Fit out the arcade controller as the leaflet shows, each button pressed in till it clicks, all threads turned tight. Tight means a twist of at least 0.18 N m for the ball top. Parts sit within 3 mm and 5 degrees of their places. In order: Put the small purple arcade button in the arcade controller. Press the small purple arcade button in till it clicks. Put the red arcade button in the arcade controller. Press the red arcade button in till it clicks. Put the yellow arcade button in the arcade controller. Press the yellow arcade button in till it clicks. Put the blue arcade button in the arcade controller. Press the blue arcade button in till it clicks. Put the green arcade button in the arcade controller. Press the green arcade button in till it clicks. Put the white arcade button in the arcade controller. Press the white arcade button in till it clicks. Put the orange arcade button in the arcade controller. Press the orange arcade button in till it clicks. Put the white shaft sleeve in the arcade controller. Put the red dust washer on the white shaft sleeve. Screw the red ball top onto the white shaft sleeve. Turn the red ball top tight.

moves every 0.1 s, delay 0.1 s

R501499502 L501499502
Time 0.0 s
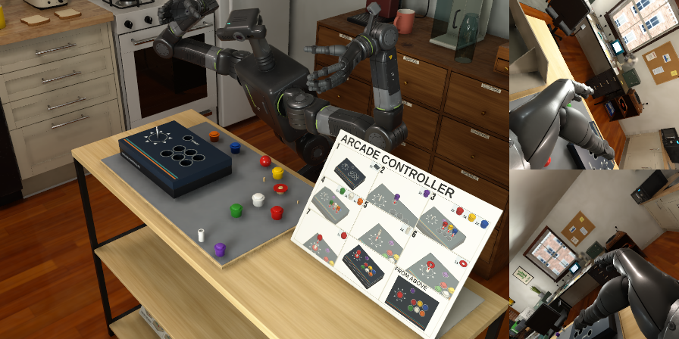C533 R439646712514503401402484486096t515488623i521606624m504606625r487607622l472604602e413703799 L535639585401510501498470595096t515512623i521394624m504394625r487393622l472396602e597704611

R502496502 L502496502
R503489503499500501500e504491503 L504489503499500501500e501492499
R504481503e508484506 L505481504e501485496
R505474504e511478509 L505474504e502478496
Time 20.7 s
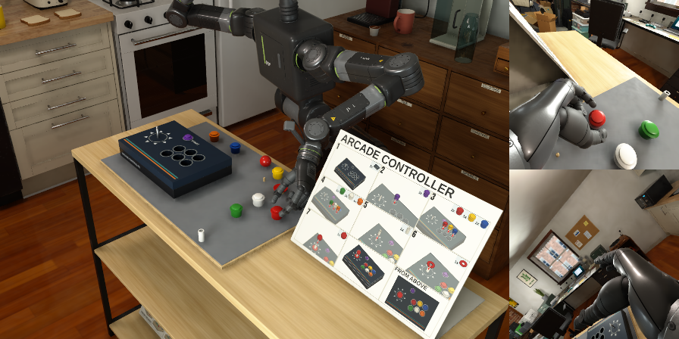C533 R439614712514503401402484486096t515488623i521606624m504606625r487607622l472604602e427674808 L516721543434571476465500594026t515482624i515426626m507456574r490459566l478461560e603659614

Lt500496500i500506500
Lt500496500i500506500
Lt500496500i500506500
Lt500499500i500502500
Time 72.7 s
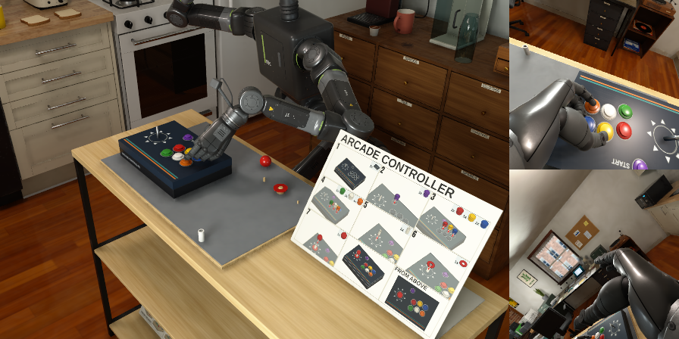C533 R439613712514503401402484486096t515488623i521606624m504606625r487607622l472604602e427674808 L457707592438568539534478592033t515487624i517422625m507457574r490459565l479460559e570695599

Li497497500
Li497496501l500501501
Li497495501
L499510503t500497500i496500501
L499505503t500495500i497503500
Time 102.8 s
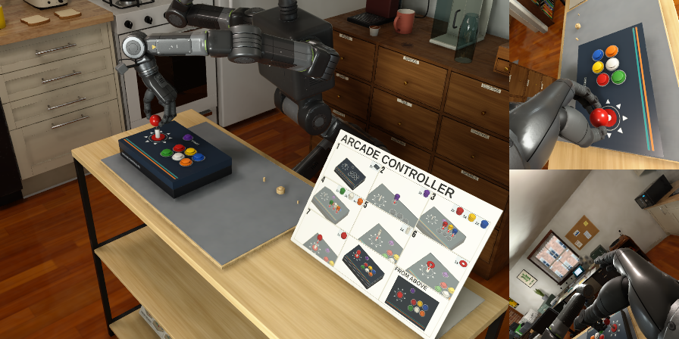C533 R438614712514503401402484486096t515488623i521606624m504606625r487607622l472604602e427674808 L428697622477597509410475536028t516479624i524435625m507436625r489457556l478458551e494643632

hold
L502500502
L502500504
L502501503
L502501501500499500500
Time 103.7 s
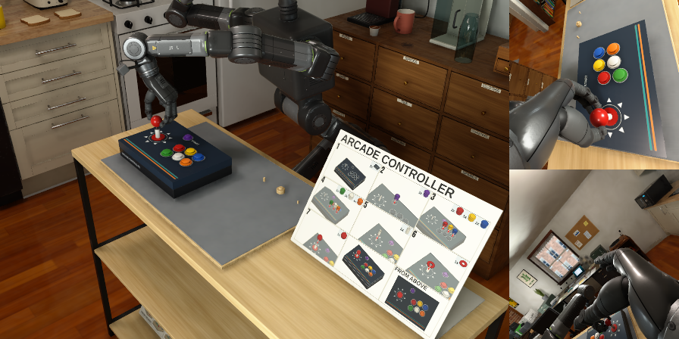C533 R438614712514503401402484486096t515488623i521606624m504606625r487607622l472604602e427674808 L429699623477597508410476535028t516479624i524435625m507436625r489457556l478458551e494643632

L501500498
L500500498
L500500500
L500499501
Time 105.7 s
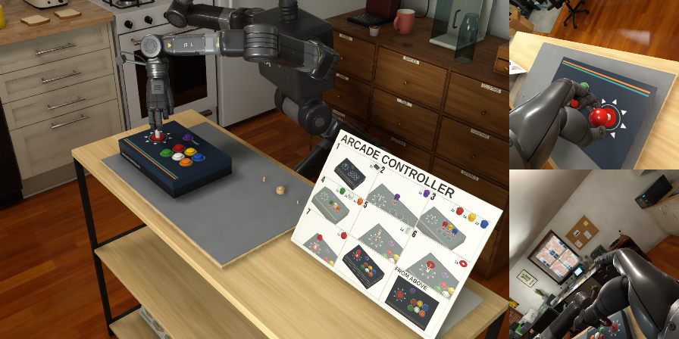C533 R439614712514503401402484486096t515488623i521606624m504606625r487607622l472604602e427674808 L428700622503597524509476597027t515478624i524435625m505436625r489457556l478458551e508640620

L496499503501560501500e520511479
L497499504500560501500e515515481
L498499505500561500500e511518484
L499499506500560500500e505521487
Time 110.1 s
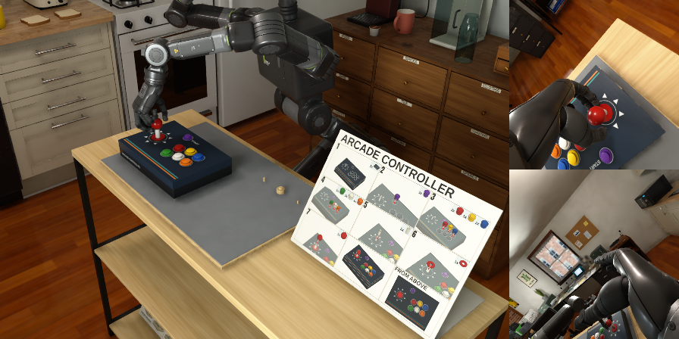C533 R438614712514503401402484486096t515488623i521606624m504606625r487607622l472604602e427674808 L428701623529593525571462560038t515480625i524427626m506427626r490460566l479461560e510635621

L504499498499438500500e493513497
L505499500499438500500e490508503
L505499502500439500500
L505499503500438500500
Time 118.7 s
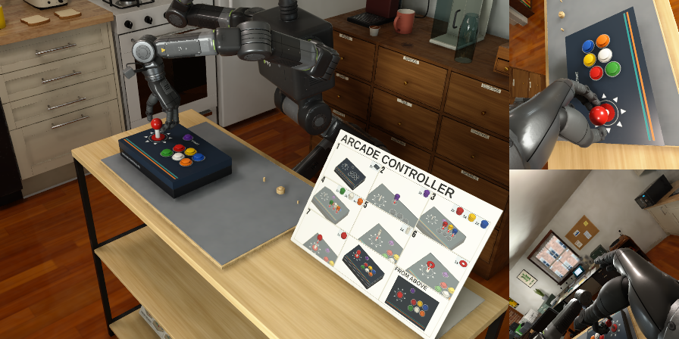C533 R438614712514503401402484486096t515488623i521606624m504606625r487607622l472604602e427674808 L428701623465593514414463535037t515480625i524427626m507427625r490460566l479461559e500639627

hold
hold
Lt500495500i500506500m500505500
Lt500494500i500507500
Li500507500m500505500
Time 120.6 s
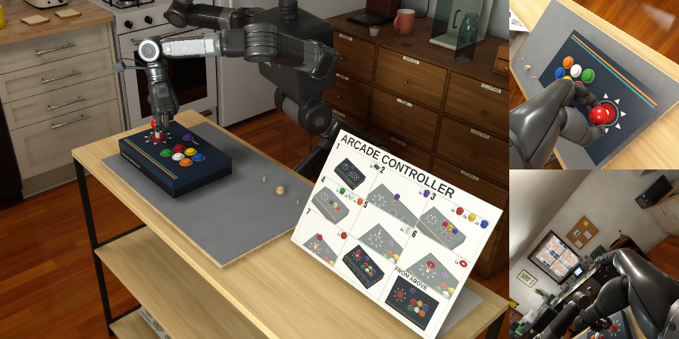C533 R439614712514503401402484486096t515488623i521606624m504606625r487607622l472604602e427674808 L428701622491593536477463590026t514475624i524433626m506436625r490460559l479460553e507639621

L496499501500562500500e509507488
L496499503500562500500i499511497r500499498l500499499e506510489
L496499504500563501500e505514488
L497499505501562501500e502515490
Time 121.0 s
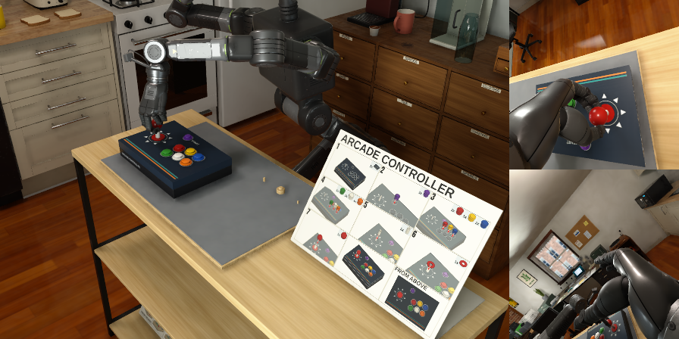C533 R439614712514503401402484486096t515488623i521606624m504606625r487607622l472604602e427674808 L428701622523593530555462575026t514475624i524433626m506436625r490459557l478459552e510643616

L498499506501562500500r499499499l500499499e500516493
L499498507501562500500e496516496
L500499507500563500500e493517498
L502499507501563500500e491517501
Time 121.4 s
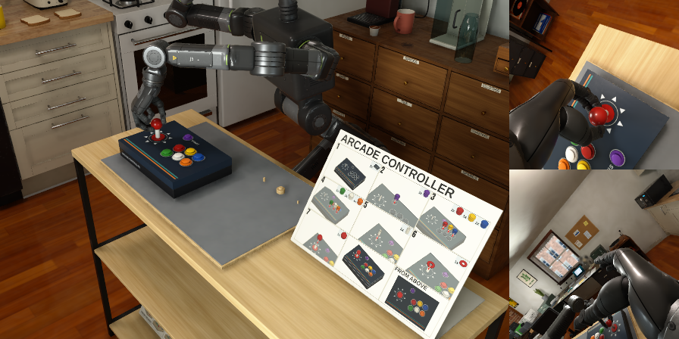C533 R438614712514503401402484486096t515488623i521606624m504606625r487607622l472604602e427674808 L427701622538593502592462505026t513475624i524434626m506436625r490458556l478458551e509649614

L503499507501563500500e488516504
L504498507501562500500e485513507
L505498507500563499500e483511511
L506499505500562499500t504485497r500499500e483510512
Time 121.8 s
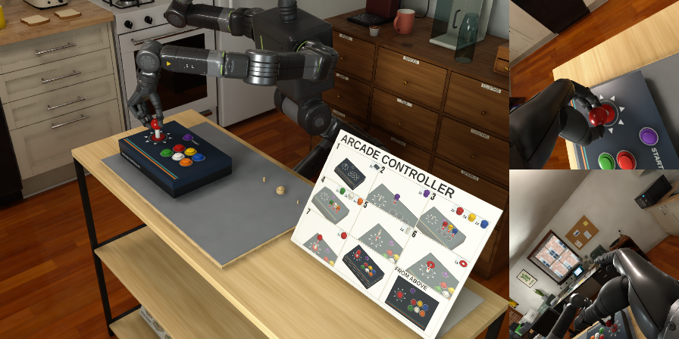C533 R438614712514503401402484486096t515488623i521606624m504606625r487607622l472604602e427674808 L426701622524593472563463432026t513475624i524434626m506436625r490458556l478458551e503655616

L507499504501563499500e483507513
L508498503501562499500e484503513
L508499501500562499500
L508499500500562499500
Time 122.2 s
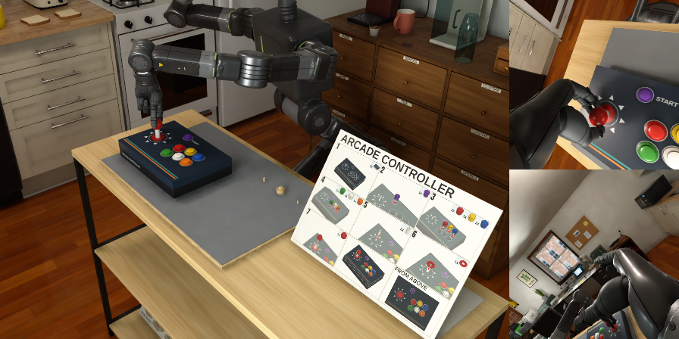C533 R438614712514503401402484486096t515488623i521606624m504606625r487607622l472604602e427674808 L427701623493593463486462408026t514475624i524434626m506436625r490457556l478458551e498657621

L507499499500562499500e492501508
L506499497500562499500e495498506
L506498496500562499500e499496503
L505499496500553499500e501498500
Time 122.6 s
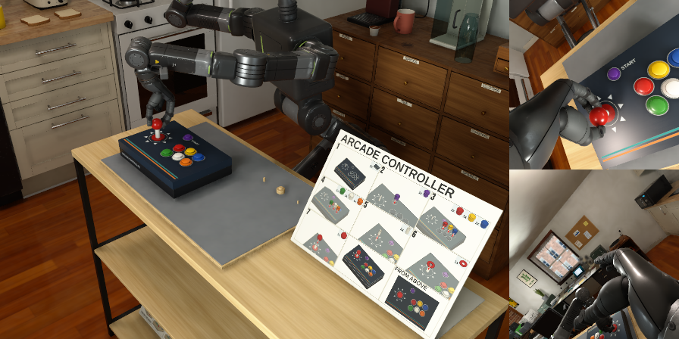C533 R438614713514503401402484486096t515488623i521606624m504606625r487607622l472604602e427674808 L428701624467593481420462453026t514476625i524434626m506436625r490457556l478458551e497656622

L503499497500531500500e501499499
hold
hold
hold
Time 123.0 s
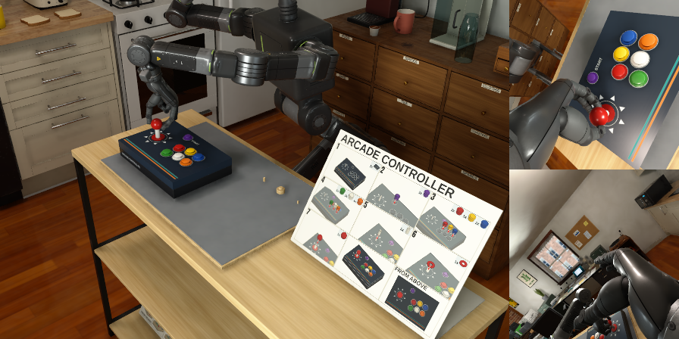C533 R438614712514503401402484486096t515488623i521606624m504606625r487607622l472604602e427674808 L428701624463593495408462486026t514476625i524434626m506436625r490457556l478458551e497656622

L502498500500497500500t502491498i499506498m500503499
L501498500500491500500t500498500i500501500m500501500
L500499501500472500500t500501500i500499500m500499500
L500499502500453500500t501502500i500499500m500499500e496502503
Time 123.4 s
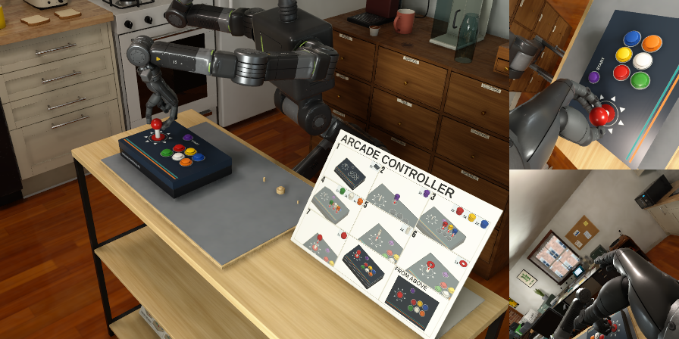C533 R438614712514503401402484486096t515488623i521606624m504606625r487607622l472604602e427674808 L428701624464593489412462471028t513477625i525433626m506435625r490457556l478458551e497656622

L499499502500443500500t501502500i500498500m500498500
L498499502500441500500t502502500i500497500m500498500
L498499502500441500500t501504500i500493500m500493500r500501502l500501502e503502496
L497499501500442500500i499495500r500503504
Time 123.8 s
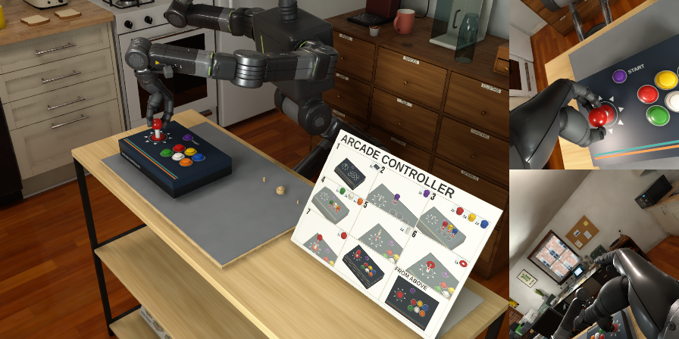C533 R438614712514503401402484486096t515488623i521606624m504606625r487607622l472604602e427674808 L427701623485593466461462416035t514480625i525429626m506431625r490457556l478458551e497657622

L497498500500442501500t501501500i499497499r500502506l501502506e508495492
L498499500500442501500t500498500i499500499r500501504l501501503
L499498498500442501500t500498500l501502503
L499499498500442500500r500500502l501501503e515496489
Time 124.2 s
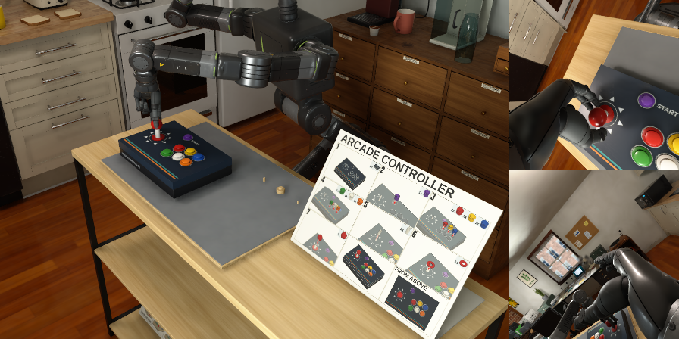C533 R439614712514503401402484486096t515488623i521606624m504606625r487607622l472604602e427674808 L427701623514592465535462414039t515480625i524427625m506427626r490460562l478460556e501656618

L498498497500442501500
L499499497500442501500r500500502e513488492
L500499497500442501500r500500502l500500501
L501498496500442500500r500500502l500500501
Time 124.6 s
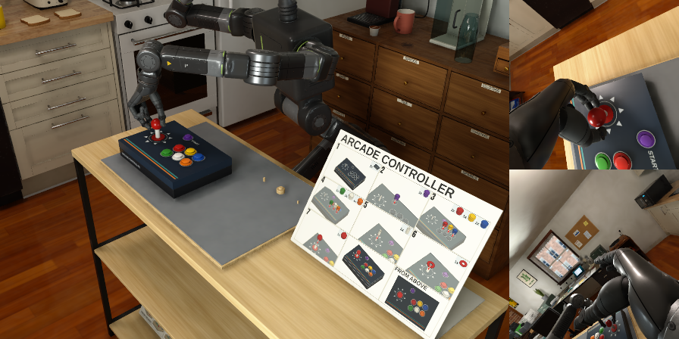C533 R438614712514503401402484486096t515488623i521606624m504606625r487607622l472604602e427674808 L427701623535593487587462468038t515480625i523427625m506427626r490460564l479461559e507652614

L502499496500442500500e509487499
L502499496500442500500e508484502
L502499497500442501500e503483505
L503499498500442500500
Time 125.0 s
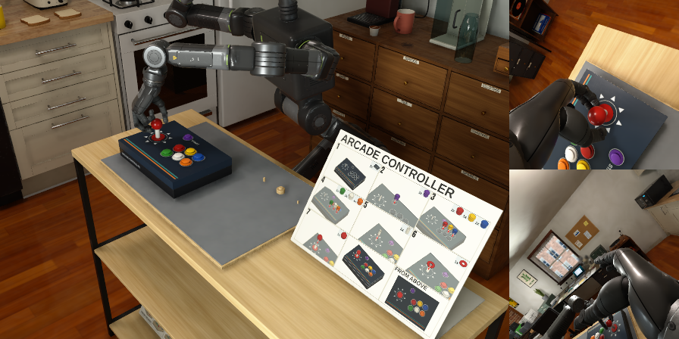C533 R439614712514503401402484486096t515488623i521606624m504606625r487607622l472604602e427674808 L427701622534593517583462542038t515480625i523427625m506427626r490460566l479461559e510646615

L504498499500441500500
L504498499500442500500e495487511
L505499499500442500500e492487513
L505498500499442500500e490490514
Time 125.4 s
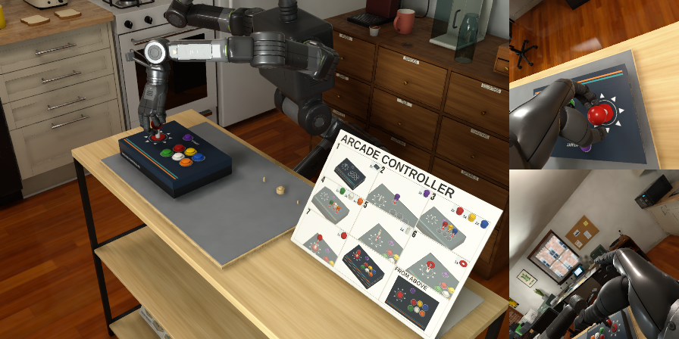C533 R439614712514503401402484486096t515488623i521606624m504606625r487607622l472604602e427674808 L428701622510593537524462589038t515480625i523427625m506427626r490460566l479461559e509640619

L505500501500442500500e487494514
L504499502500442500500
L504499502500443499500
L504499503500442499500
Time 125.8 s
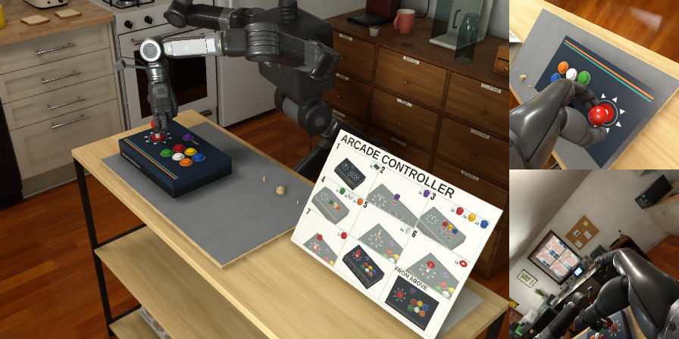C533 R438614712514503401402484486096t515488623i521606624m504606625r487607622l472604602e427674808 L428701623480593532451462579038t515480625i523427625m506427626r490460566l479461559e504639624

L503500503500442500500e485502513
L503499503500446500500
L502498502500465500500
L502499500500486500500
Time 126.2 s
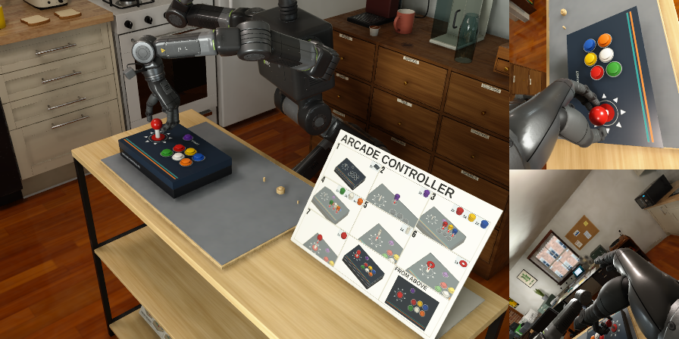C533 R438614712514503401402484486096t515488623i521606624m504606625r487607622l472604602e427674808 L428701623464593511412463528038t515480625i523427625m506427626r490460566l479461559e500639628

hold
L501499500500500500500
L501499500
hold
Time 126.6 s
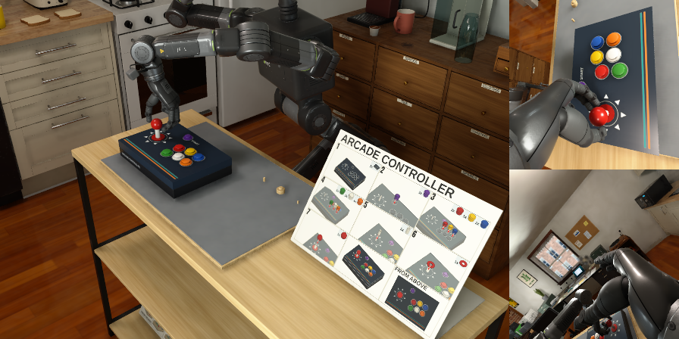C533 R439614712514503401402484486096t515488623i521606624m504606625r487607622l472604602e427674808 L428701623464593510411463526038t515480625i523427625m506427626r490460566l479461559e499640628

Lt500494500i500505500m500505500
hold
Lt500494500m500505500
Lt500499500i500505500m500506500
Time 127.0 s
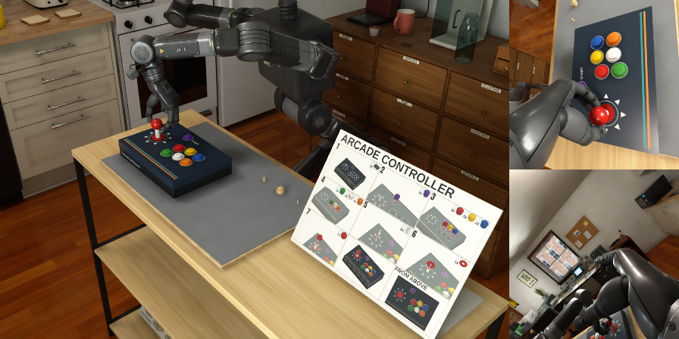C533 R438614712514503401402484486096t515488623i521606624m504606625r487607622l472604602e427674808 L428701623464593511411463526030t515476625i524431625m506431626r490460566l479461559e500640628

hold
Li500499500m500506500
Lt501493498i500502499m500501499
Lt501487497i499504499m500503498r500500498l500499498
Lt501486497i499506499m500504498r500500497l501500497
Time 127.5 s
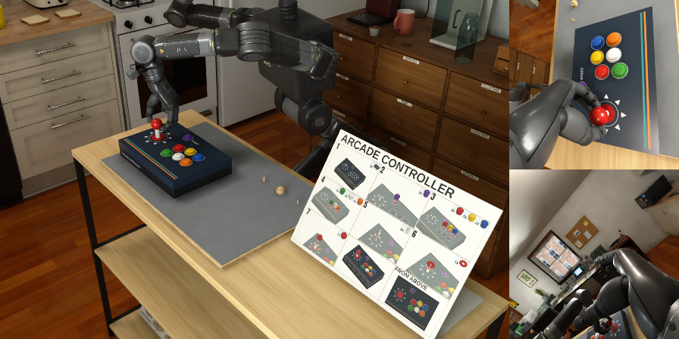C533 R438614712514503401402484486096t515488623i521606624m504606625r487607622l472604602e427674808 L428701623464593511411463526028t515476625i524432625m506435626r490460566l479461559e499640628

Lm500505498l501500497
L502499499500512500500r500500497l501499497
L501499497500534500500r500500497l501500498
L500499496500552500500l500500498e510497492
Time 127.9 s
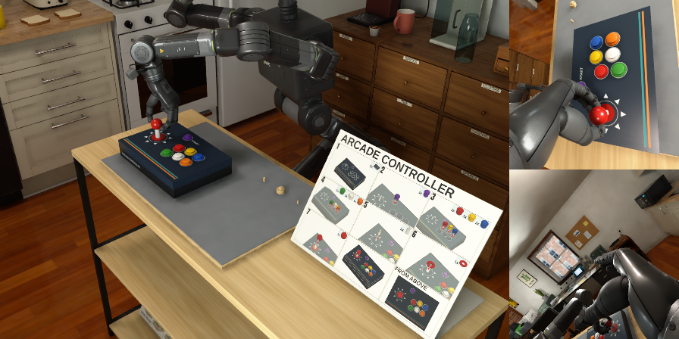C533 R438614712514503401402484486096t515488623i521606624m504606625r487607622l472604602e427674808 L428701623466593515415463536027t515475624i523432626m506435625r490460562l479460556e501640627

L499499496500558500500r500499497l500500498e513496491
L498499497500558500500t501487497i500507498l500500498e511500489
L497499498501558500500t501486497m500506498r500499497l500499498
L497499498501559501500t501485496i499508498l500499498e513504486
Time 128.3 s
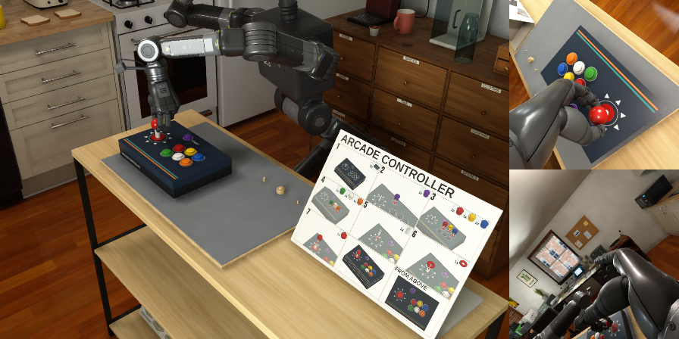C533 R439614712514503401402484486096t515488623i521606624m504606625r487607622l472604602e427674808 L428701623488593535468463587026t515474624i524432625m506435625r490459559l479460553e506640622

L497499499500559501500m500507497r500499498
L497499501500559501500l500499499
L496499502500558501500r500499499e507510489
L497499503500558501500t502487497i499507498m500506498r499499499e505510491
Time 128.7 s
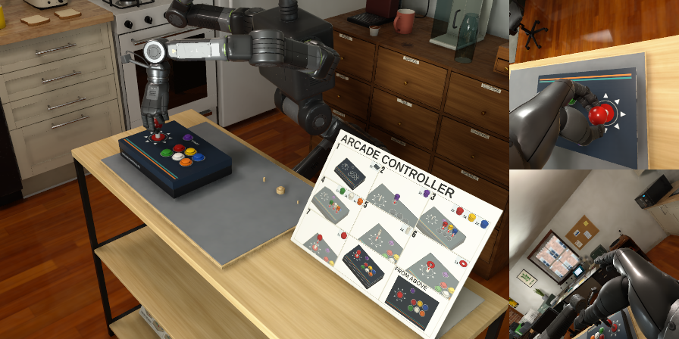C533 R439614712514503401402484486096t515488623i521606624m504606625r487607622l472604602e427674808 L428701622518592534543462582026t514474624i524432625m506435625r490458557l478459551e510643617

L497499504500559500500t503486497i499508498m500507498
L498499505500559500500t503485496
L499498506500559500500e496514497
L500498507501559501500e493512498
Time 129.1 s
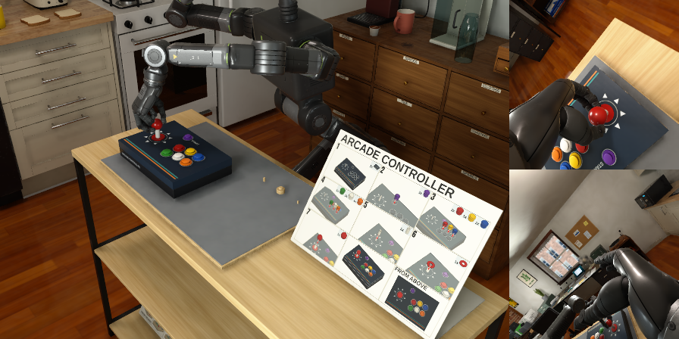C533 R438614712514503401402484486096t515488623i521606624m504606625r487607622l472604602e427674808 L427701622537593509590462523026t514474624i523432625m506435625r489457556l478459551e509648614

L501499507501559500500e491514502
L502499507501559500500e488515504
L503499507500559500500e485512507
L504498506500559500500e484511509
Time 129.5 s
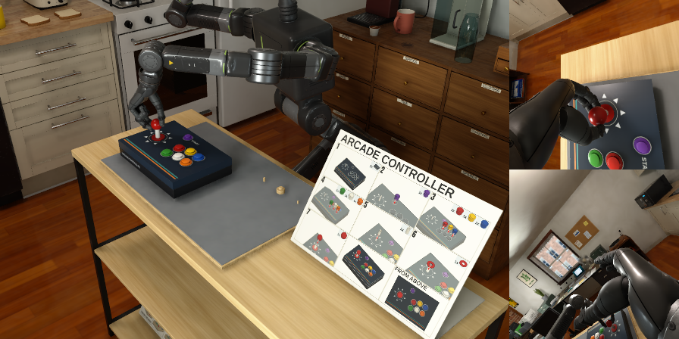C533 R438614712514503401402484486096t515488623i521606624m504606625r487607622l472604602e427674808 L427701622531593479578463449026t514475624i523432625m506435625r489457556l478459551e505654615

L505499506500559499500e483508512
L506499505501559499500
L507498504501559499500
L507499503500559499500
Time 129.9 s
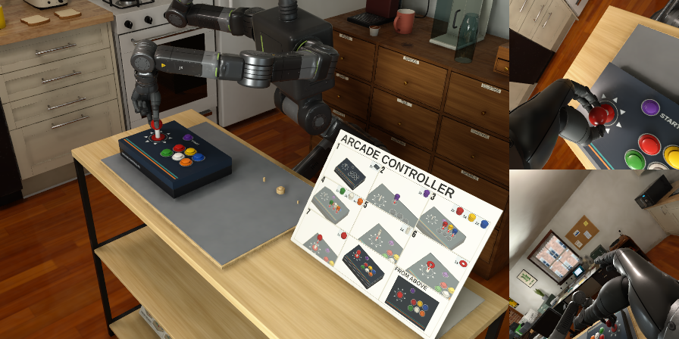C533 R438614712514503401402484486096t515488623i521606624m504606625r487607622l472604602e427674808 L427701623505593463514463408026t514475624i523432625m506435625r489457556l478459551e500657619

L507499502500559499500e490501511
L507499500500559499500e491497510
L507498499499559499500
L507498498499559499500
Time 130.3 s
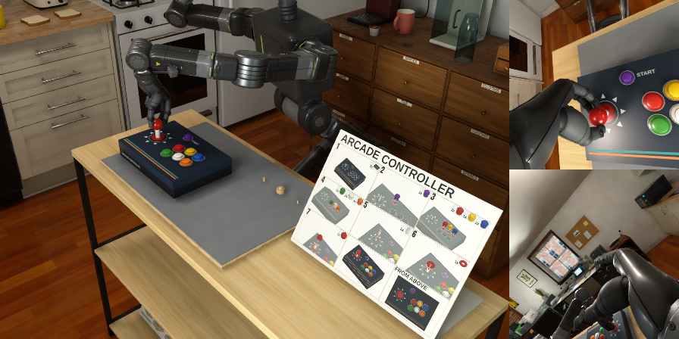C533 R438614712514503401402484486096t515488623i521606624m504606625r487607622l472604602e427674808 L427701624475593471442462428026t515475624i523433625m506436625r489457556l478459551e497657622

L506499497500559499500
L504498497500545499500e500496501
L503498498500523499500
hold
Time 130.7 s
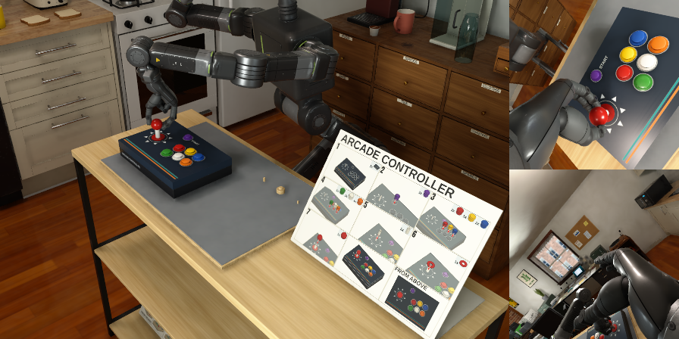C533 R438614712514503401402484486096t515488623i521606624m504606625r487607622l472604602e427674808 L428701624463593494409462484026t515475624i523433625m506436625r489457556l478459551e497656622

hold
hold
L502498500500497500500t501488498i500505499m500504498
L502499500500491500500t500496499i500502499m500501499
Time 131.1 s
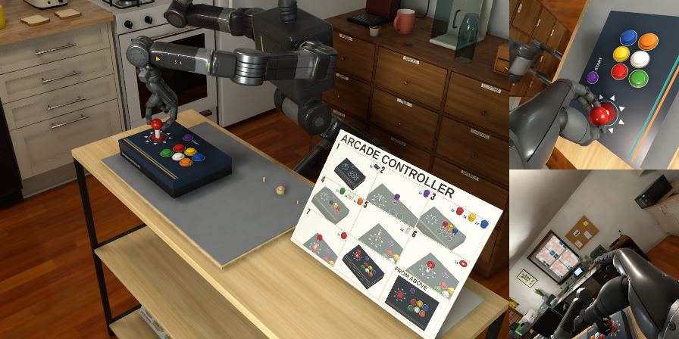C533 R438614712514503401402484486096t515488623i521606624m504606625r487607622l472604602e427674808 L428701624463593495408463486026t515475624i523433625m506436625r489457556l478459551e497656622

L501499501500472500500t500501500i500499500m500499500
L500499502499452500500t501501500m500499500
L499499503499442500500t502501500i500498500m500498500e499503501
L498499502500439500500t502502500i500497500m500498500
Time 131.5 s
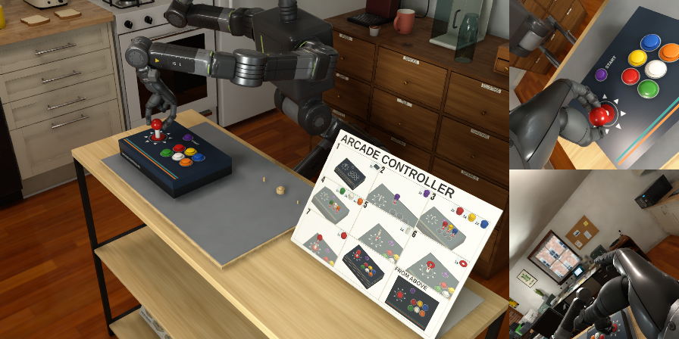C533 R438614712514503401402484486096t515488623i521606624m504606625r487607622l472604602e427674808 L428701624470593478425463446030t514478625i524432625m506434625r489457556l478459551e496657623

L498498501500439501500t501503500i500495500m500494500r500501501l500501501e504498495
L498499500500439501500t501503500i500497500m500494500r501503503l501502503
L498499500500439501500t500501500r500502506l501502505
L497499499501439501500t500499500r500500505e512497489
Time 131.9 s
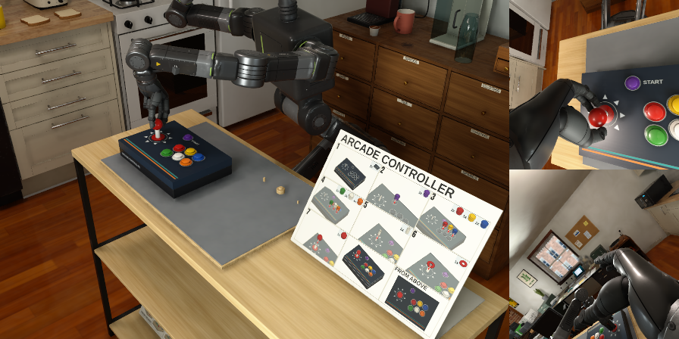C533 R438614712514503401402484486096t515488623i521606624m504606625r487607622l472604602e427674808 L427701623497592462492462408038t515481625i524427625m506428625r490460558l478460553e499657620

L497499498500439501500r500500503
L498498497500439500500r500500502l500500502e514492490
L499499497500440500500r500500502
L500498497500440501500r500500502l500500502e514487492
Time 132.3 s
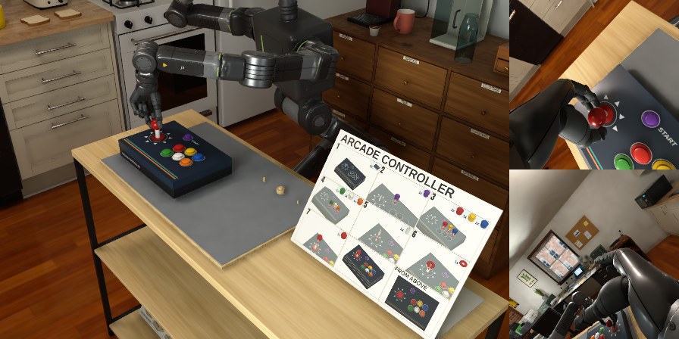C533 R439614712514503401402484486096t515488623i521606624m504606625r487607622l472604602e427674808 L427701623527592473565462435038t515480625i524427625m506427625r490460563l478461557e505654616

L500499497500440501500r500500502
L501498496500439501500r500500502l501500502
L502500496500440500500e507485501
L503499497500439500500e505482504
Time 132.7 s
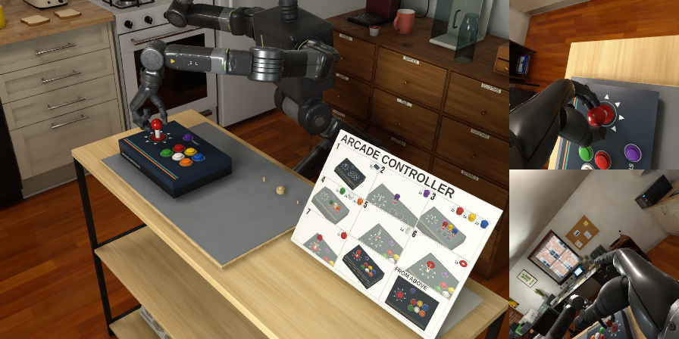C533 R439614712514503401402484486096t515488623i521606624m504606625r487607622l472604602e427674808 L427701622538593503592462507037t515479625i524427625m506427625r490460565l479461559e510648614

L503499498500439500500
L504498498500439500500e497485509
L505499498500439500500e495486511
L505498499499439500500e493487513
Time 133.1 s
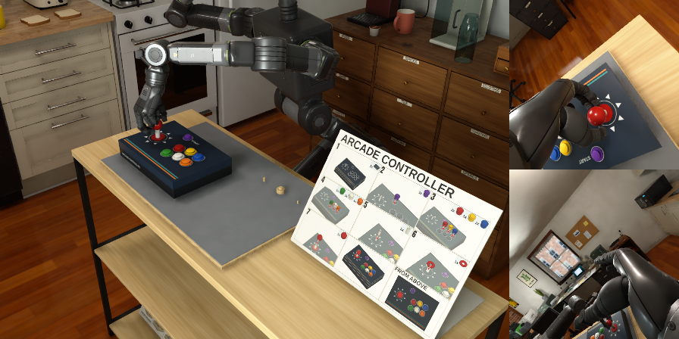C533 R438614712514503401402484486096t515488623i521606624m504606625r487607622l472604602e427674808 L428701622522592531555462574037t515479625i524427625m506427625r490459566l479461560e510642617

L505499500499440500500e489492513
L504498501500440500500e487494514
L505499501500439500500e486495515
L504498502500439500500e484498515
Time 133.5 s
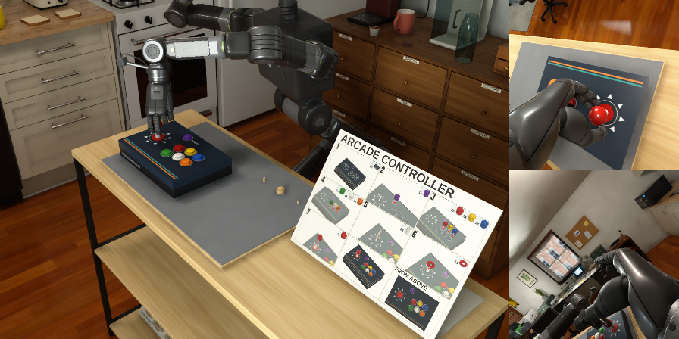C533 R438614712514503401402484486096t515488623i521606624m504606625r487607622l472604602e427674808 L428701623491593537479462590037t515479625i524427625m506427625r490459566l479461560e506639622

L504499503500440499500e485502514
L503500503500443499500e485505512
L502499502500464500500
L502499501500485500500
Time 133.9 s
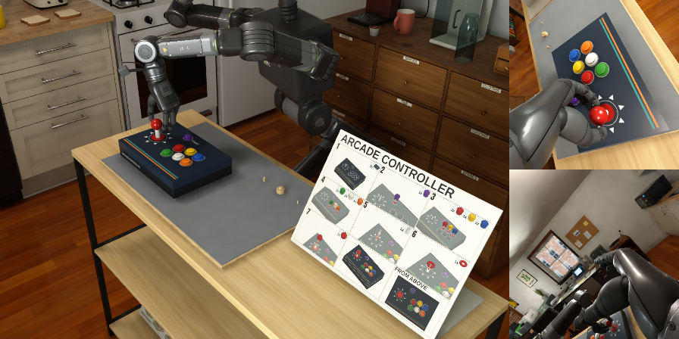C533 R438614712514503401402484486096t515488623i521606624m504606625r487607622l472604602e427674808 L428701623468593519420463547037t515479625i524427625m506427625r490459566l479461560e501639627

hold
hold
hold
Lt500494500i500504500m500505500
hold
